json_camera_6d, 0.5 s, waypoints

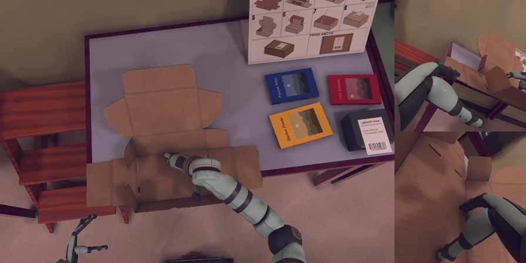R -52 106 1094, 9 11 99, -91 -39 13, 81, tips 13 -11 102, 17 85 105, 4 89 105. L -300 307 1019, 88 -34 34, 44 85 -30, 81, tips 13 10 103, 18 -89 104, 3 -90 105. Base. Camera 1084, -3 -31 -95
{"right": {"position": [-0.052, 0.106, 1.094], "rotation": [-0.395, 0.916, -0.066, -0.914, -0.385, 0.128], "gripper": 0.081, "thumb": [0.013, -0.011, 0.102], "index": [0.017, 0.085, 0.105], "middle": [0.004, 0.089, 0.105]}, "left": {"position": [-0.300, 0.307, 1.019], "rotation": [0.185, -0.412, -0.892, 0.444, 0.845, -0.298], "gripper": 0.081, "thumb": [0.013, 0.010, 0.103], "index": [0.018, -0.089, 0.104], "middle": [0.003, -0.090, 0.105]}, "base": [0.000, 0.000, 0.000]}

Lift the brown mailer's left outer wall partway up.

{"right": {"position": [-0.050, 0.109, 1.107], "rotation": [-0.389, 0.919, -0.067, -0.916, -0.379, 0.134], "gripper": 0.071, "thumb": [0.017, -0.004, 0.103], "index": [0.020, 0.073, 0.107], "middle": [0.004, 0.089, 0.105]}, "left": {"position": [-0.300, 0.313, 1.057], "rotation": [0.185, -0.414, -0.891, 0.443, 0.845, -0.300], "gripper": 0.081, "thumb": [0.013, 0.010, 0.104], "index": [0.017, -0.090, 0.104], "middle": [0.003, -0.089, 0.105]}, "base": [0.000, 0.000, 0.000]}
